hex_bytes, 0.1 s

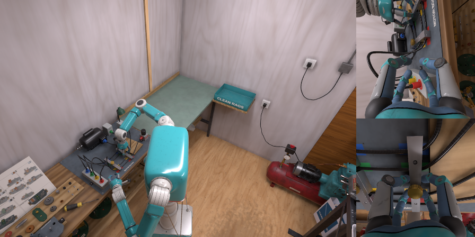R -398 1332 1094, -1 100 -3, 98 2 21, 34, tips 0 -24 122, 23 0 122, 0 24 122, -24 0 122. L -406 1281 826, -39 34 86, 80 59 13, 27, tips 0 20 123, 20 0 123, 0 -20 123, -20 0 123. Base. Camera 2226, 2 65 76, 100 -4 0

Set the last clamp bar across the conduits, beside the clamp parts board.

7F87F47A17F882575CBBC800800800800800800800800800800800800800800800800800800C9D800800800800800800800800800800800800800800800
